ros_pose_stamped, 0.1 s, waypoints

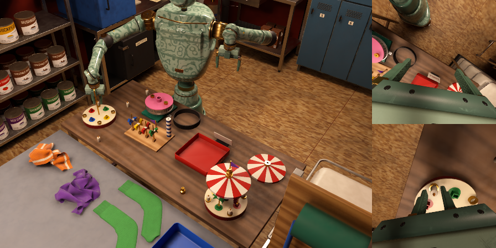R 546 -404 61, 0 0 -100, -33 95 0, 33. L 327 357 342, 0 0 -100, 0 100 0, 110. Base. Camera 1988 664 1352, -72 -24 -65, -32 95 1
right_pose: {position: {x: 0.5464, y: -0.4039, z: 0.0611}, orientation: {x: 0.165, y: -0.986, z: 0.000, w: 0.001}}
right_gripper: {position: 0.0327}
left_pose: {position: {x: 0.3268, y: 0.3571, z: 0.3416}, orientation: {x: 0.000, y: -1.000, z: 0.000, w: 0.000}}
left_gripper: {position: 0.1100}
base: {forward: 0.0000, left: 0.0000, turn_left: 0.000}

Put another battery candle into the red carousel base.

right_pose: {position: {x: 0.5424, y: -0.4001, z: 0.0906}, orientation: {x: 0.167, y: -0.986, z: 0.000, w: 0.000}}
left_pose: {position: {x: 0.3269, y: 0.3573, z: 0.3419}, orientation: {x: 0.000, y: -1.000, z: 0.000, w: 0.000}}
base: {forward: -0.0002, left: -0.0005, turn_left: 0.001}
